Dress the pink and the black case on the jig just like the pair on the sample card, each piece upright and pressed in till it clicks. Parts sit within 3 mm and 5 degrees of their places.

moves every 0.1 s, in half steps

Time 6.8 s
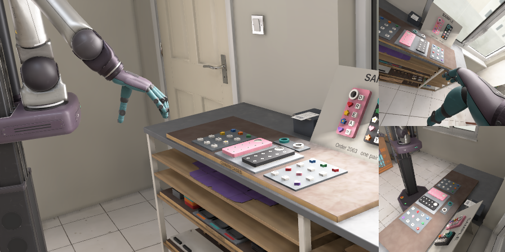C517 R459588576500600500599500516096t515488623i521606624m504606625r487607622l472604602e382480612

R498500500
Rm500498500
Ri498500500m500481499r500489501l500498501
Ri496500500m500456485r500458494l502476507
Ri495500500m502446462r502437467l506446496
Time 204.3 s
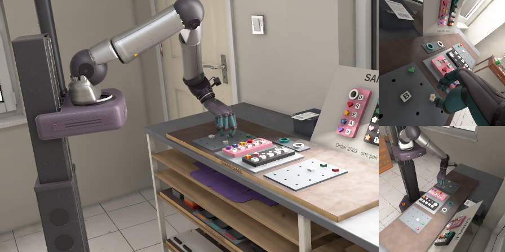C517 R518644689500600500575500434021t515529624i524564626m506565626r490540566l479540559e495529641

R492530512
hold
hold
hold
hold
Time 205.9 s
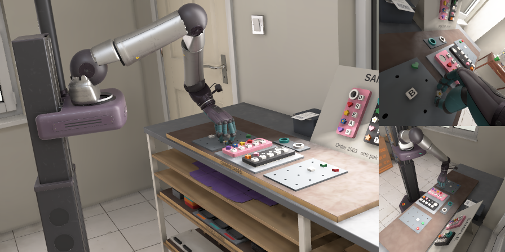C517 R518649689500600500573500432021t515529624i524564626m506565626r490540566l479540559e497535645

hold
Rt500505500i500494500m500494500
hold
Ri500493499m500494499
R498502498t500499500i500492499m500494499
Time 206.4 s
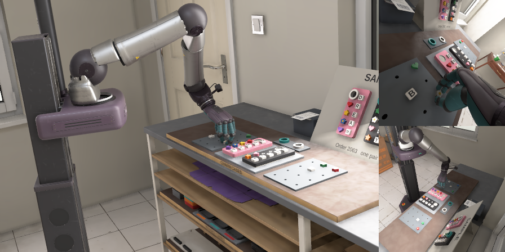C517 R518649689500600500573500432013t515532625i524560626m506560626r490540566l479540559e497535645

Rt500501499i499498499m500499499
Rt501506499i499498499m500498499r500500499
Rt501512497i499497499m500498499r500500497l500500497
Rt501510498m500497499
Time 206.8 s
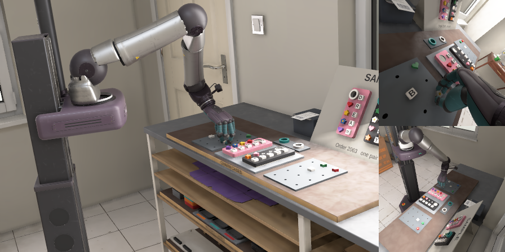C517 R518649690500600500573500432011t515532624i524558626m506559625r490540565l479540558e497535645

Rt501510497i499495498m500496498r500500497
Rr500500497l501500498
Rl501501498
Rt501509498r500500497l500501498
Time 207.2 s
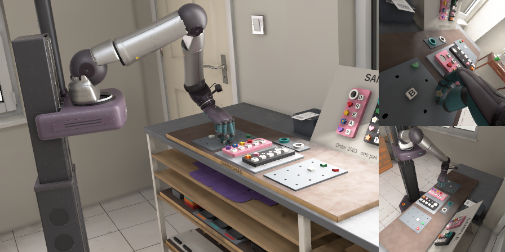C517 R518650689500600500573500432010t515533624i524558625m506559625r490540561l479540555e497535645

hold
Ri499495499r500501497l500500498
hold
R498494498l500501498
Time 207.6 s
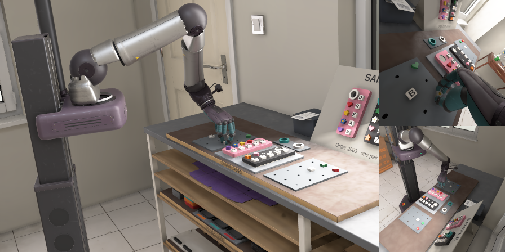C517 R518649689500600500573500432010t515533624i524558626m506559625r490541558l479541553e497535645

R499482496r499501499
R502460489
R510442478
R527442448500502500500r500501499l500500499
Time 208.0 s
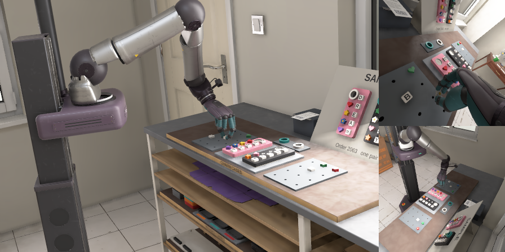C517 R519643687500600500573500432010t515533624i524558626m506559625r490542557l478542552e496530642

R543454418e482460426
R557474395500504500500
R562488386
R565496384
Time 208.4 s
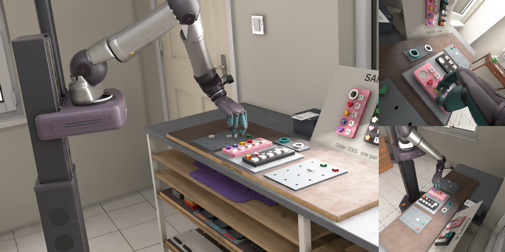C517 R529638670500600500572500431010t515533624i524558626m506559625r490542556l478542551e493524629

R563498384500502500500
R563500384
R562502388e483502434
R553510404500502498500
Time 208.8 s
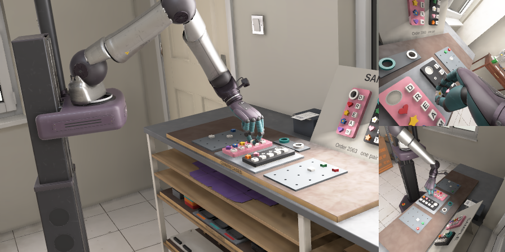C517 R541639651500600500572500430010t515533624i524558626m506559625r490542556l478542551e489522617

R541518425500504498500
R524522457
R513520481
R505514493500500500500
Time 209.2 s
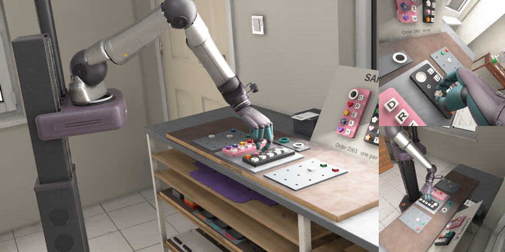C517 R545643643500600500571500429010t515533624i524558626m506559625r490542556l478542551e489525612

hold
hold
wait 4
R496498503
Rt502509497m500497499r500501500
